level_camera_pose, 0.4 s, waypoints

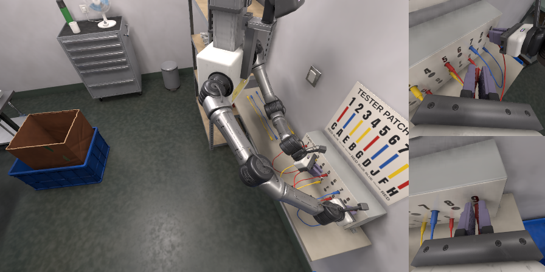R 598 862 275, 86 47 18, 21 0 -98, 11. L 494 802 433, 68 47 -56, -63 0 -78, 11. Base. Camera 1004, -2 77 64, 100 3 0
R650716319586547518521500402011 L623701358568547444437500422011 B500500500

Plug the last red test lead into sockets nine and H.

R650716319586547518521500402026 L623701358568547444437500422000
